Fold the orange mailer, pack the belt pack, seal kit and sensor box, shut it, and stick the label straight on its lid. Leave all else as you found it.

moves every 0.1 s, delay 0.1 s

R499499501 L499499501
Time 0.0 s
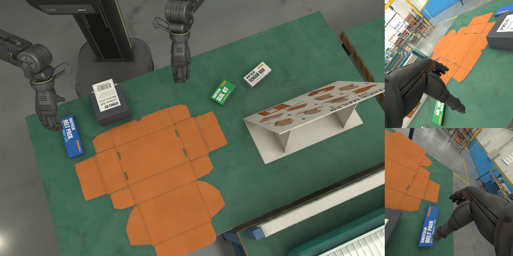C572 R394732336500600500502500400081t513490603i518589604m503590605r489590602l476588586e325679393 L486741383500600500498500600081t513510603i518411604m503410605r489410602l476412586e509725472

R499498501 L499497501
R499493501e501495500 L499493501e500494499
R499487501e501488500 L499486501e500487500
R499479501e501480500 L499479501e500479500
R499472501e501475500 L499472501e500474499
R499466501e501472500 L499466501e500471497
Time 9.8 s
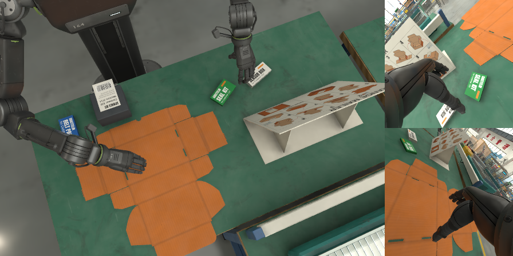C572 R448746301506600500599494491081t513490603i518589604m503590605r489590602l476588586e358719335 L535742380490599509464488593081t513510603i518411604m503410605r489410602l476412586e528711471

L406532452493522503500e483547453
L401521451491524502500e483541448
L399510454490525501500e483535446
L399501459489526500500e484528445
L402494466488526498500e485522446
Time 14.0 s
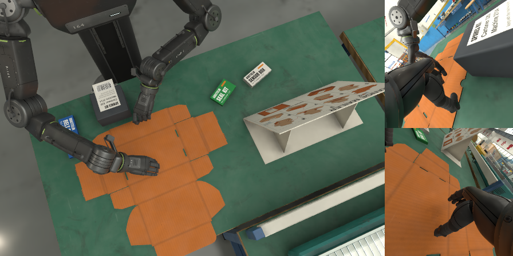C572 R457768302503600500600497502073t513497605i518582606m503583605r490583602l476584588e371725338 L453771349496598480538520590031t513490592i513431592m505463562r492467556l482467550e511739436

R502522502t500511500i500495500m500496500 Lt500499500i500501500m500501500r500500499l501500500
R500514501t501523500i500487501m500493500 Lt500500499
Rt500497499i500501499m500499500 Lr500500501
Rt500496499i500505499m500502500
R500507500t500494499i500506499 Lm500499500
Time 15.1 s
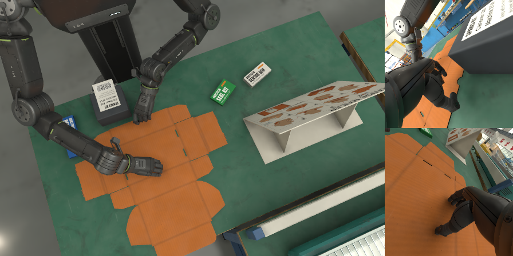C572 R460776302501600499600499504067t513500605i517580606m503579605r490581602l476582589e374726339 L453774349497598479538520590029t513489591i513433591m505463562r492466556l483467550e510740437

Rt500494499m500506500
Rt500494499
Rt500503500i500498500m500501500
Rt500510501i500495500m500497500
Rt500519501i500492501m500495500 L499500500
Rt500517502
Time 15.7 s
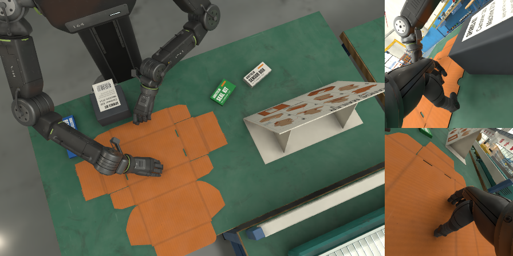C572 R460776302501600499600499504071t513496605i517578605m504581605r490581602l476582589e374726339 L453774349497598479538520590029t513489591i513433591m505463562r492466556l483467550e510740437

R498508501t500514501i500495501m500496501 L499507499
R499510501t500510501i500497501m500500501 L500516499
R499513501t500506500i500499500m500502500 L502518496
R499515501t500504500i500500499 L504513492
R499516501t500503500i500501499m500503500 L504507491
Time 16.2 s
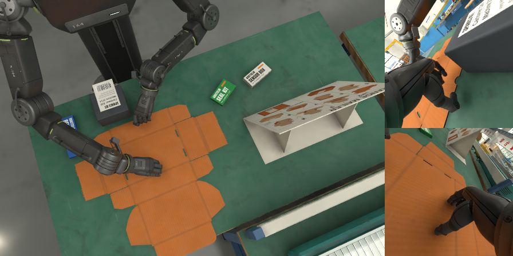C572 R459776302501600499600499504065t513499605i517577606m504576605r490581602l476582589e374726339 L452776349497598479538520590029t513489591i513433591m505463562r492466556l483467550e509740437

Rt500503500i500502500
L501501495
Rt501503500i501503500
R498515500501500500500m500503501
Rt501502501i501504500 Lt499499500
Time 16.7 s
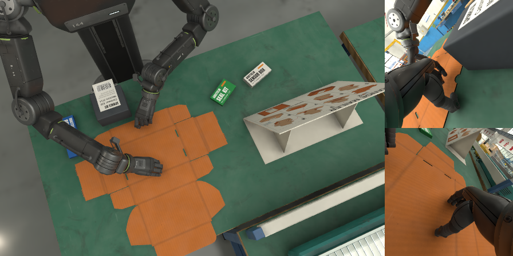C572 R460776302502600499600498504067t512497604i517576606m504577605r490581602l476582589e375726339 L453778347497598479538520590030t514490591i513433591m505463562r492466556l483467550e509740436

hold
L501499497497500500500t499498499
L501497497494500498500
Rt501501500 L501494497488500496500t498498499
L501492496483500493500
L501489496479500491500t497497499
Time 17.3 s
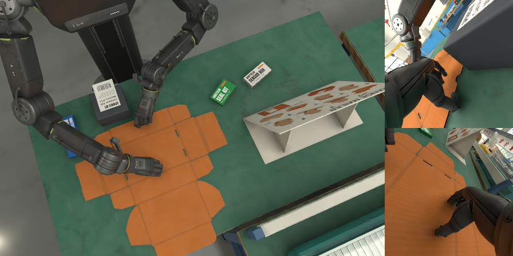C572 R460776302502600499600498504067t512498604i517576606m504577605r490581602l476582589e375726339 L453777347499596472539526589030t515490591i513433591m505463562r492466556l483467550e509741437

L501487496477501490500t496497499
L502485495478501491500t495496498
Rm500503500 L502483494482501492500t494495498
L503481491487501495500t493495498
L504479489t492494498
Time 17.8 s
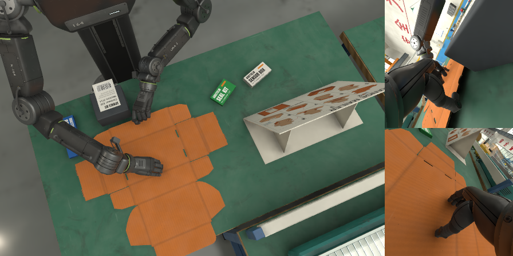C572 R460776302502600499600498504070t511496604i517580606m503578604r490581602l476582589e375726339 L454772346510585448543544579030t516490591i513433591m505463562r492466556l483467550e503743447

L504478487t498499499
L505477485t502502501
L507477481t503503501
L509479476t502503501i500499500
L513485474501497501500t501502500i500498500
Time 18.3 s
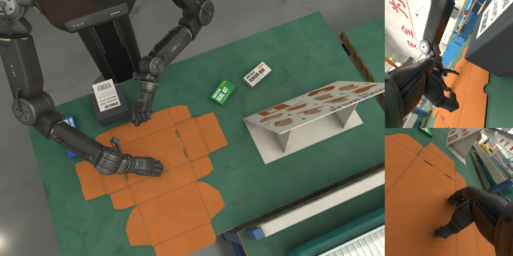C572 R460776302502600499600498504070t512496604i518580606m504578604r490581602l476582589e375726339 L456763340511582444544547577028t512489591i513433591m505463562r492466556l483467550e505742443

L517492474502493504500i500499500e503499480
L520498475503489507500t500503501i500497501e498501484
L521501475504487508500t500502501i500499500e494502486
L522502475504487508500t501504503i500496503e492504486
L523503475504486508500t500501501i500499501e491504486
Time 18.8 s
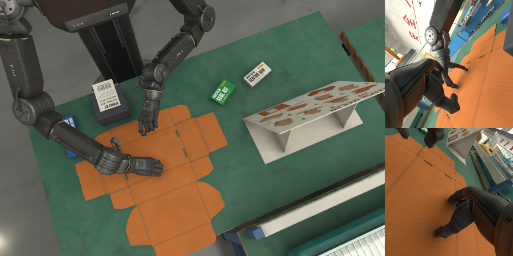C572 R460776302502600499600498504070t512496604i518580606m504578604r490581602l476582589e375726339 L463760331511584448532547582033t513492592i513430592m505463562r492466556l483467550e506742436

L523504476505486508500t500504504i500496504e491504486
L522504477505487508500t500501502i500500501
L520507479505488507500t500503504i500497504
L518510480505489506500
L515513483505492504500
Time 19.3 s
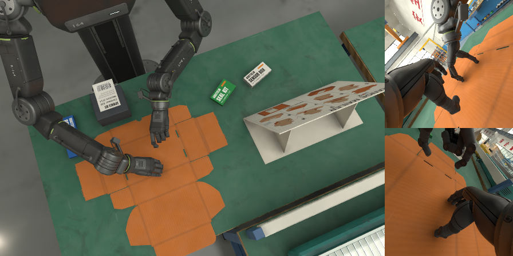C572 R460776302502600500600498504070t512496604i518580606m504578604r490581602l476582589e375726339 L471762323510589455513544589039t513496596i513425597m505463562r492466556l483467550e503743430

L511516485504495503500
L507515489503497502500
hold
hold
hold
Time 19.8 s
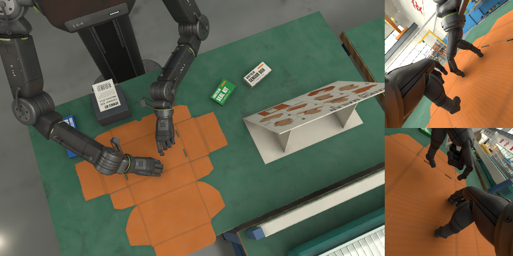C572 R460776302502600500600498504070t512496604i518580606m504578604r490581602l476582589e375726339 L475767319510591460506540591040t513497598i513424598m505463562r492466556l483467550e501744426

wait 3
L500502498
L501503498
hold
L501502498
hold
hold
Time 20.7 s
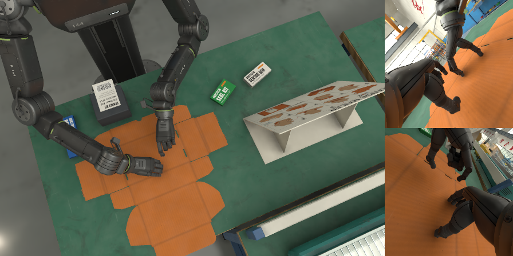C572 R460776302502600500600499504070t512496604i518580606m504578604r490581602l476582589e375726339 L475767318510591460506540591040t513497598i513424598m505463562r492466556l483467550e501744426

L498494502501501500500
L495489506502503500500t500498497i500502497
L487492518504507500500t500495500i500505500r500500499l500500499
L478500529506511501500t500499498i500502498l499500500
L470508541509514501500t500497500i500503500l500499500
L465512548510517501500t500491499i501509498m500500498r500500498l500499498
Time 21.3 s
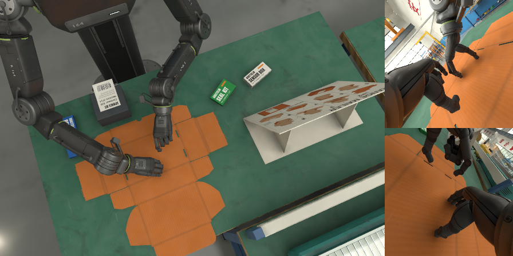C572 R460776302502600500600498504070t512496604i518580606m504578604r490581602l476582589e375726339 L472765323508592462511537592036t513494596i513428597m505463562r492466555l482467550e503743428

L462514553511518501500t500498496i500503495m500501500r500500501l501500500
L461514553512519501500t500499495r500500501
L465513548511517501500i500498497m500500501
L471511539509514501500t500499498i500500499
L481508526506509501500t500499499
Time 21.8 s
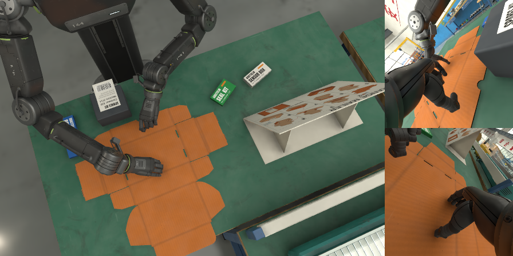C572 R460776302502600500600499504070t512496604i518580606m504578604r490581602l476582589e375726339 L457770342500596474531525592030t513490591i513432592m505464562r492466555l483467550e508741436

L490505514504505501500
hold
hold
hold
hold
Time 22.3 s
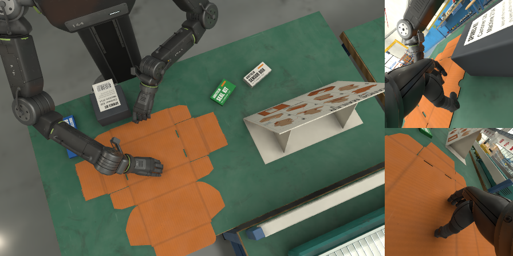C572 R460776302502600500600499504070t512496604i518580606m504578604r490581602l476582589e375726339 L452772350497598479538521590028t513489590i513432591m505463562r492466555l483467550e509740438

L500498499e504498497
L500497499500501500500e505498497
L501505497
L503516495
L503524494
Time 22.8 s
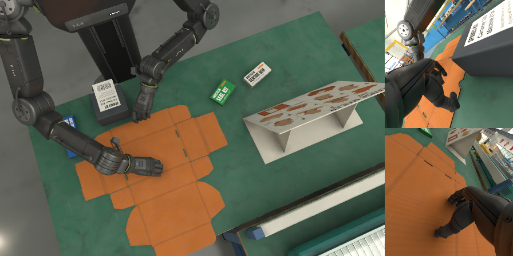C572 R460776302502600500600499504070t512496604i518580606m504578604r490581602l476582589e375726339 L452772349497598479539521590028t513489590i513432591m505463562r492466555l483467550e510740437

L502526494
L503519492
L503511490
L503505491
L502502494
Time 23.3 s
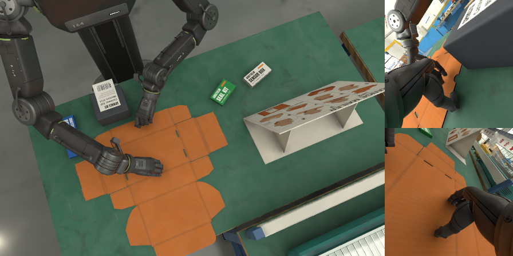C572 R460776302502600499600499504070t512496604i518580606m504578604r490581602l476582589e375726339 L453779347497598479539521590029t513489590i513432591m505463562r492466555l483467550e509740437

hold
hold
L501500496496500499500t498500500
L501497496492500497500
L501495496486500495500t497499500
L502492496481500493500
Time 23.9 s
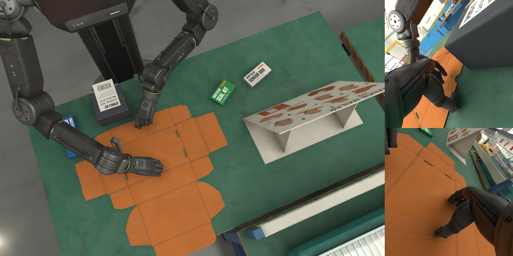C572 R460776302501600499600499504070t512496604i518580606m503578604r490581602l476582589e375726339 L454778346498597477539522589030t515490591i513432591m505463562r492466555l483467550e508741437

L502489495478500491500t496497499
L502487495477500491500
L502485494479500491500t493495498
L502483493483500493500t492494498
Rt502503501 L503480490488501495500t491494497
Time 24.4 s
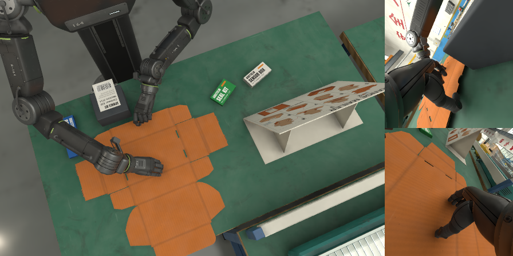C572 R460776302501600499600499504072t511496604i517581605m503579604r490581602l476582589e375726339 L454774346507588453542540581032t517492592i513432591m505463562r492466555l483467550e503743446

L504478488t491493497
L505478485t496497499
L506477484t503502501
L507478480t504503501
L509480476500499500500t503504501i500498500
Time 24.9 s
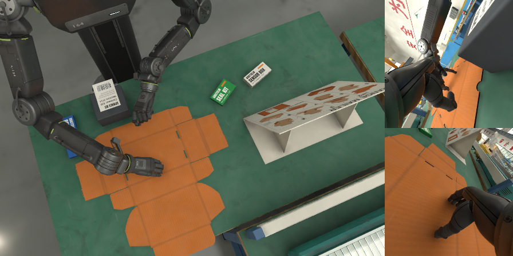C572 R460776302502600499600498504073t511495604i518581605m504579604r490581602l476582589e375726339 L456765341511582444545547576026t510487590i513432591m505463562r492466555l483467550e503743445

L513487474502496503500
L517493474503492505500t500503501i499498501
L520498475504489507500t501502502i500498502
L522500475504487508500t500502502i500498503e494503485
L522502475504486508500t500503503i500497503e493503485
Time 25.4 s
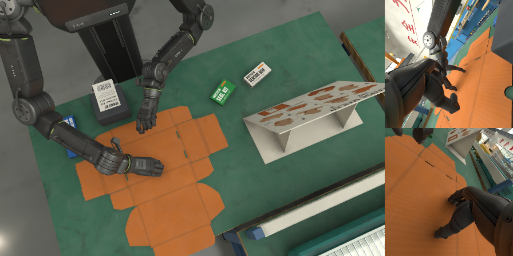C572 R460776302502600499600498504073t511495604i518581605m503579604r490581602l476582589e375726339 L461760333511584446538547580032t513491592i513430592m505463562r492466555l483467550e505743437

L522503476504486508500e492503485
L522504476504486508500t500503503i500498503
L521506478505487507500t500503503i500497503
L520508479505488507500
L518510481505490506500i500499501
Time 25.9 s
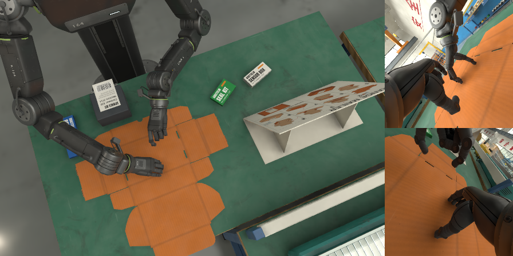C572 R460776302502600499600498504073t511495604i518581605m503579604r490581602l476582589e375726339 L470762324511588453517545588039t513496596i513425597m505463562r492466555l483467550e502744431

L513514483505493504500
L509517486504496503500
L505514490
hold
hold
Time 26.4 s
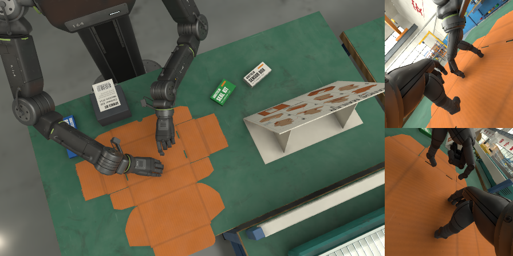C572 R460776302502600499600499504073t511495604i518581605m503579604r490581602l476582589e375726339 L475766318509591459507541591041t513497597i513424598m505463562r492466555l483467550e500744427

hold
hold
L498494502501501500500
L495490507502502500500t500498498i500502498
L487492518504506500500t500495500i500505500
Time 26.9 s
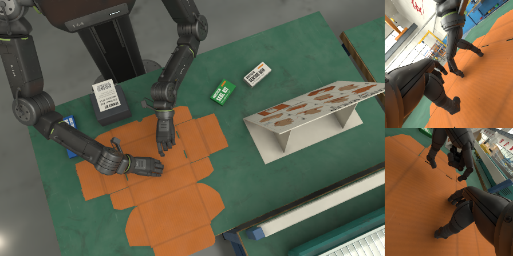C572 R460776302502600499600499504073t511495604i518581605m503579604r490581602l476582589e375726339 L475767318509591459507540591041t513497597i513424598m505463562r492466555l483467550e500744426

L479500530507510500500t500498498i500502498
L471507541509514500500t500497500i500503500
L465512549510517501500t500491500i501509499m500500498r500500498l500500498
L462514553511519501500t500499496i500503495m499500500r500500501l499500500
L461515554512519501500t500499495m500500501r500500501l500500501
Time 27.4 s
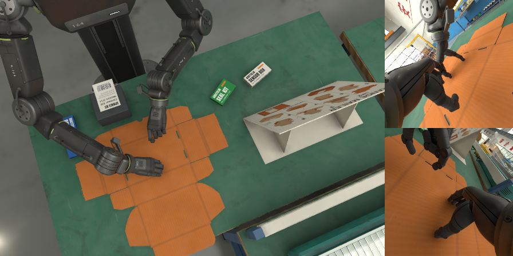C572 R460776302502600499600498504073t511495604i518581605m504579604r490581602l476582589e375726339 L465767332503594467521532593029t513489596i513433596m505463562r492466555l482467549e504743432

L465513548511517501500i500498496m500500501r500500501l500500501
L471511539509514501500t500500499i500499500
L481508525506509501500t501494499i501505499m500500498r500500498l500500499
Lt500501500i500501499m500500499r500500499l501500500
L496502505t500500499i500500499m500500501
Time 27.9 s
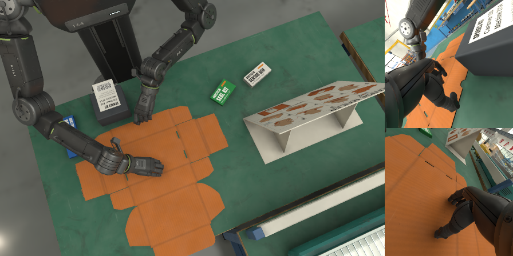C572 R460776302502600499600499504073t511495604i518581605m503579604r490581602l476582589e375726339 L453771348497597478538522590026t513487591i513434591m505463562r492466555l482467550e507741438

L499501501m500500501r500500501
hold
Li500499501
hold
L501498498500501500500
L502497498500502500500
L503505496
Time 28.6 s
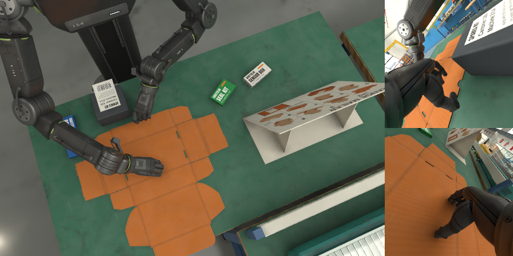C572 R460776302502600499600499504073t511495604i518581605m503579604r490581602l476582589e375726339 L453771349497598479539521590029t513489590i513432592m505463562r492466556l483467550e508741439

L503516494
L502524494
L502525494
L503519492
L504511490
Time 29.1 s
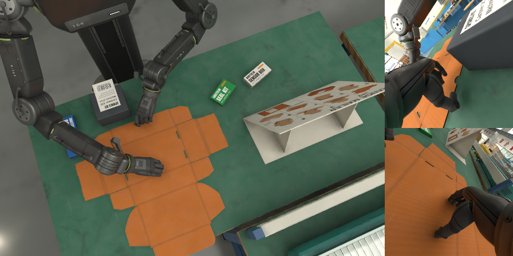C572 R460776302502600499600499504073t511495604i518581605m503579604r490581602l476582589e375726339 L454777348496598479540521589029t513489590i513432592m505463562r492466556l483467550e508741438

L503505491
L502502494
hold
Lt499500500
hold
Lt498500500
L501502497t498499500
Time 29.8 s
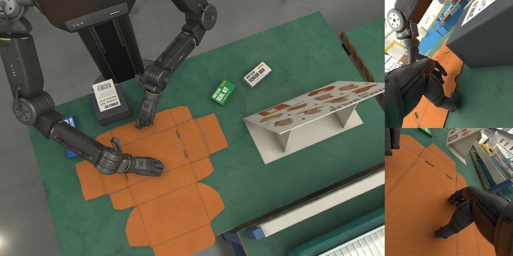C572 R460776302501600499600499504073t511495604i518581605m503579604r490581602l476582589e375726339 L454779346496598479540521589030t514490591i513432592m505463562r492466556l483467550e508741437

L501500496497500499500
L502498496492500497500
L502495495486500495500t497499500
L502492495481500493500
L501489495478500491500t495497499
L501487495477500491500
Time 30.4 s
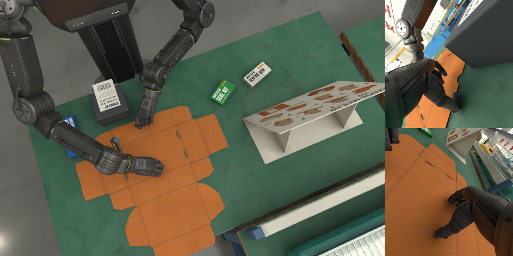C572 R460776302501600499600499504073t511495604i518581605m503579604r490581602l476582589e375726339 L455777345501594466541531586032t517492592i513432592m505463562r492466556l483467550e506742441

L502485494479500492500t493495498e487504521
L502483493483501493500t492494498
L503481490488501495500t491493497
Rt503505501i500498500 L504479487t490493497
Rt503507501 L505478484t492495498
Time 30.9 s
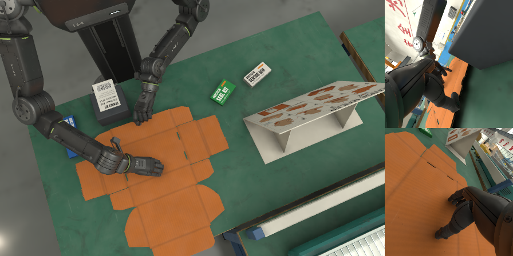C572 R460776302502600499600498504074t510494604i517581605m503580604r490581602l476582589e375726339 L456770344510583445545546577028t512488590i513432592m505463562r492466556l483467550e501743448

Rm500500501 L505477484t502502501
Rt502507501 L507477481
Rt502506501 L509480477500499500500t504504501i500499499
Rt502505501 L513486475501496503500i500499500
L516493474502492505500t501503501i500498501
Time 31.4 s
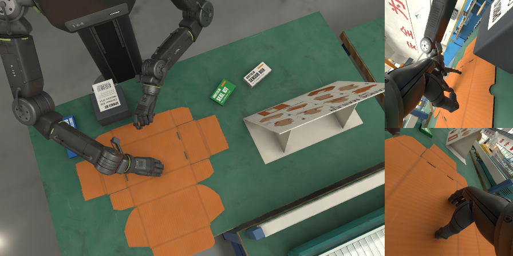C572 R460776302501600499600499504074t510494604i517582605m503580604r490581602l476582589e375726339 L458762338510582444545547576029t512489591i513432592m505463562r492466556l483467550e505742442

L519498474504489507500t500503502i499498502
L521501475504487508500t500502501i500498501
L522501475505486508500t500503503i500497503
Rt502505501 L522503476505486508500t500503503
Ri500499500 L522504476505486508500t500503504i500497504
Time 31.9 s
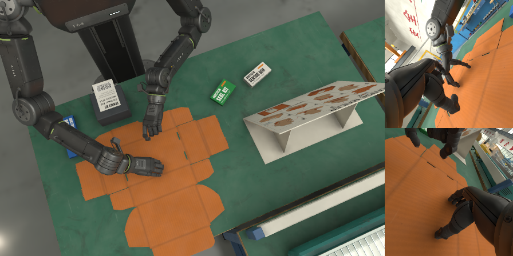C572 R460776302501600499600499504074t510494604i517582605m503580604r490581602l476582589e375726339 L465761328510585448531547583034t513493593i513428594m505463562r492466556l483467550e503744435

L522505477505487507500t500502502i500499502
L519508479505488507500t500502502i500498502
L517510481505490506500
L513514483505493504500t500501501
L509516486
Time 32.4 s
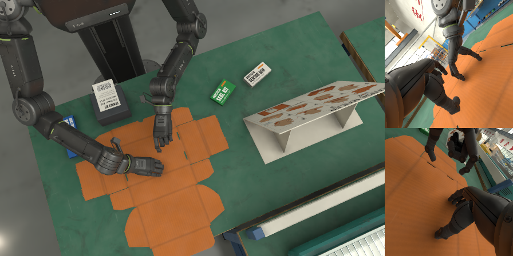C572 R460776302501600499600499504074t510494603i517582605m503580604r490581602l476582589e375726339 L473763320509589456512543590040t513496597i513425598m505463562r492466556l483467550e499745429

L505514490502498501500
hold
hold
hold
L500501499
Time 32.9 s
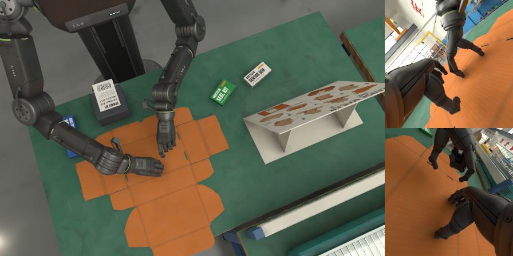C572 R460776302501600499600499504074t510494603i517582605m503580604r490581602l476582589e375726339 L475767317509591459507540591041t513497597i513424598m505463562r492466556l483467550e498745426

hold
L500499500501500500500i500501500
L498491502502501500500
R497512501 L495483505503503500500t500498497i500502497
R497503501 L488483514506508501500t500495500i500505500r500500499
R500494501 L481488523509512502500t500498498i500502498r499500500e523490502
R510491502501502502500 L474494532512516502500t500497500i500502500r499500500
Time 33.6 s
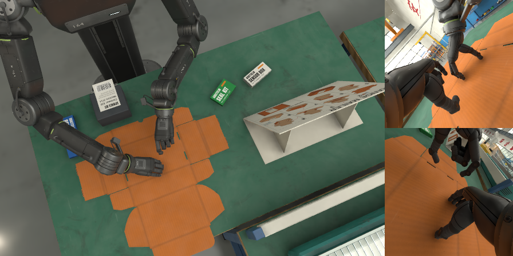C572 R460776302501600499600499504074t510495604i517582605m503581604r490581602l476582589e375726339 L474763319508592461510538592037t513495596i513427596m505463562r492466555l483467550e500744426

R521492503500503504500t502503501 L470496538514519503500t501492499i501508498m500500498r500500498l500500498
R523498504500503504500 L467498544515521503500t500499496i500503495m500501500r501500500l499500500
R518507504500502503500 L466501547514521503500t500499495m500500501l500500501
R510514503 L468511548510517501500t500501496i500499497m500500501r500500501l500500501
R504513502m500501500 L477513536t500499498
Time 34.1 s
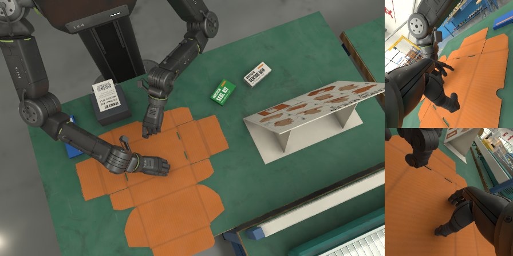C572 R466775303497600500600503502070t512498605i517581605m503580605r490581602l476582589e380725338 L463762333497597477531523592029t513490592i513433592m505464562r492466555l482467550e509740427

R499499500500500500500 L500499499500500500500
R498499500m500505502
Ri501500501m501505502
Rm501505502 L504497494499498500500
Rm500506501
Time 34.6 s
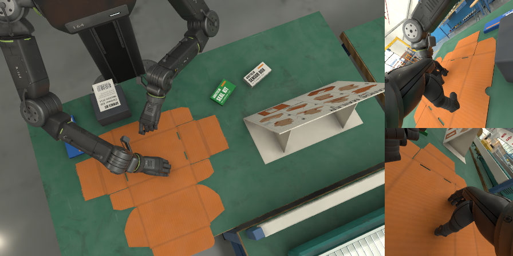C572 R467776303498600500600502501069t512498605i518581605m504578605r490581602l476582589e381725338 L460763336496598480535520591029t513489590i513433591m505464562r492466555l482467550e509740428

Ri500499500m500506501
R499504502m500506500 L497504507500501500500
R500509502500500501500 L492509517501503500500
R500514503500500502500 L487514526501505499500
R500518503m500505500 L484516531501506499500
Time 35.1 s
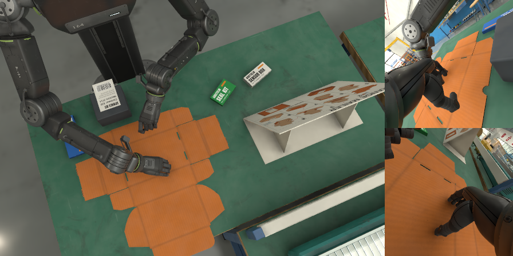C572 R467776303499600500600501501069t512498605i518580606m504580605r490581602l476582589e381725339 L459764339496598480536520591029t513489590i513433591m505464562r492466555l482467550e509740430

R500519503500500503500 L486523527500505499500
Rm500506501 L491531520499503499500
Ri500501500 L496529511
R499518502t501500500 L499520505
hold
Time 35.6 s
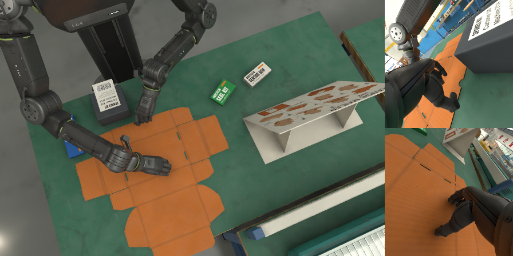C572 R467776303500600499600500501069t512498605i517580605m503580604r490581602l476582589e382725339 L454772347497598479541520589029t513489590i513433591m505464562r492466555l482467550e508741438

Rt501500500m501507502
L502502499
Ri501502500m501508502
hold
Rm502508502
Rm502509502
Rt502500500i501502499
hold
Ri501503499
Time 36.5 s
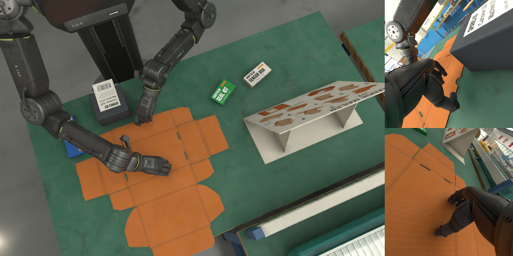C572 R467776303501600499600499500069t512498604i518580605m503579604r490581602l476582589e382725339 L454774348497598479541521589029t513489590i513433591m505464562r492466555l482467550e508741439

Rm502510502 L502506497500500501500
Ri500501500 L503515495
Ri499499501m502511503 L504517492
Ri499498501m502512503 L505513489
L505507489
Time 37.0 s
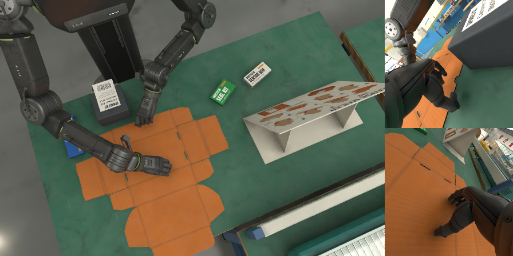C572 R467776303500600498600500500071t513497604i518582605m503579604r490581602l476582589e382725339 L454777347496598479541521589029t513489590i513433591m505464562r492466555l482467550e507741439

Rt501502500 L504503492
L503502495
Ri500498500 Lt499499500
hold
Rt502502501 Lt498498500
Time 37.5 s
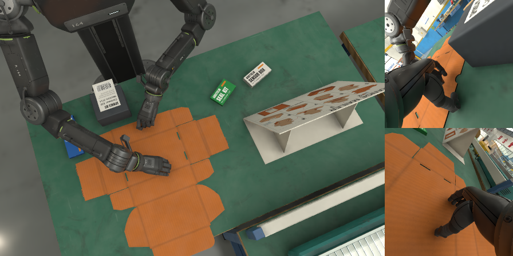C572 R467776303501600498600499500070t512498604i518580605m503579605r490581602l476582589e382725339 L455778345496598479541521589030t515490591i513433591m505464562r492466555l482467550e507741437

hold
L502502496t497498499
L503503494
L503501493498501500500t496498499
Rm502512502 L503499493494501498500t496497499
L504496493489500496500t495497499
L504493494483500494500
Ri500501500 L503489494478500493500t493495498
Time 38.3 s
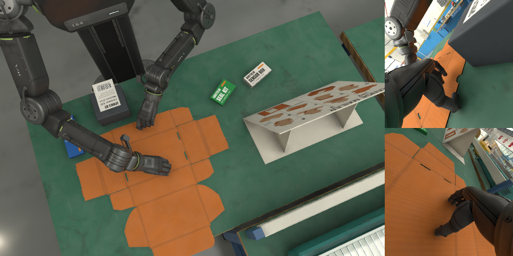C572 R467776303501600498600500500069t512498605i518580605m503580605r490581602l476582589e382725339 L456778345498596473541525588031t516492592i513433591m505464562r492466555l482467550e507742438

L503485494476501492500
L503483494476501491500t491493497
Rt503501500 L504481492478501491500
Ri500499500m503504502 L505480489482501493500t490492496
Rm503500502 L506479486486501495500
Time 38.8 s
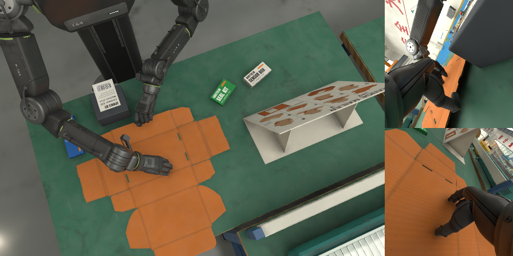C572 R467776303500600498600500500075t512498604i518581605m503590605r490581602l476582589e382725339 L456771344508584447545545577030t515490591i513433591m505464562r492466555l482467550e501743448

Rm503497503 L506480485491501497500t498499499
Rm502496503 L506480485t504504501
Rm502494503 L507481482499500499500t505505502
Rm502492503 L508483479502500501500i500499500
Rm502491503 L513488477504497503500t501503501i499498500
